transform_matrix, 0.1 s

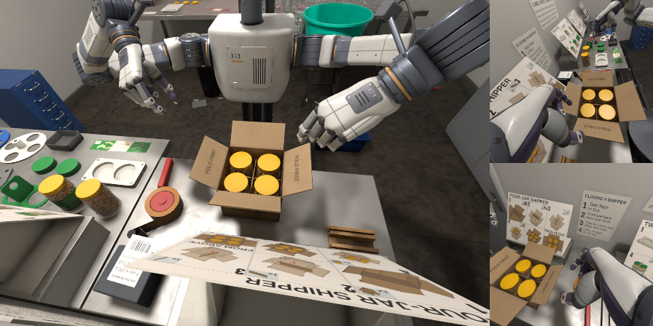R 468 -152 335, 0 50 -86, 100 1 0, 32, tips 15 15 125, 15 79 125, 6 43 74, -10 40 66, -22 39 60. L 543 203 334, -30 -17 -94, -51 86 0, 39, tips 15 -10 124, 15 -84 125, 6 -44 75, -10 -40 66, -22 -39 60. Base. Camera 883 122 635, -63 -14 -76, -16 99 -5
right matrix: -0.007 1.000 -0.003 0.468 0.865 0.007 0.502 -0.152 0.502 0.000 -0.865 0.335; gripper: 0.032; thumb: 0.015 0.015 0.125; index: 0.015 0.079 0.125; middle: 0.006 0.043 0.074; ring: -0.010 0.040 0.066; little: -0.022 0.039 0.060
left matrix: -0.811 -0.505 -0.295 0.543 -0.475 0.863 -0.173 0.203 0.342 0.000 -0.940 0.334; gripper: 0.039; thumb: 0.015 -0.010 0.124; index: 0.015 -0.084 0.125; middle: 0.006 -0.044 0.075; ring: -0.010 -0.040 0.066; little: -0.022 -0.039 0.060
base: 0.000 0.000 0.000

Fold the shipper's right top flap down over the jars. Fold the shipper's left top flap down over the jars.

right matrix: -0.007 1.000 -0.003 0.468 0.865 0.007 0.502 -0.152 0.502 0.001 -0.865 0.331; gripper: 0.031; thumb: 0.015 0.014 0.125; index: 0.015 0.079 0.126; middle: 0.006 0.044 0.074
left matrix: -0.811 -0.506 -0.295 0.543 -0.476 0.863 -0.172 0.202 0.341 0.001 -0.940 0.331; gripper: 0.040; thumb: 0.015 -0.009 0.124; index: 0.016 -0.084 0.125; ring: -0.010 -0.040 0.067; little: -0.021 -0.040 0.060
